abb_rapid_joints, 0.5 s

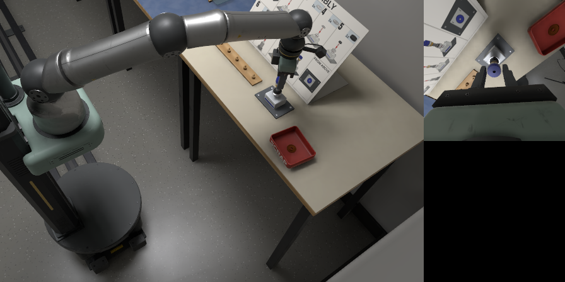R joints 37 58 33 54 -29 75 -148, 672 -261 115, 0 0 -100, -66 -75 0, 36. Torso joints 473. Base. Camera 6 -800 1030, 33 43 -84, 84 -54 5
MoveAbsJ [36.8,57.7,33.5,54.1,-28.9,75.0,-148.0], vmax, fine, tool0;
g_MoveTo 36.3;
Set_torso [473.0];
Set_base [0.0,0.0,0.0];

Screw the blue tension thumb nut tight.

MoveAbsJ [33.9,56.4,26.3,54.0,-22.6,73.8,-113.6], vmax, fine, tool0;
g_MoveTo 0.3;
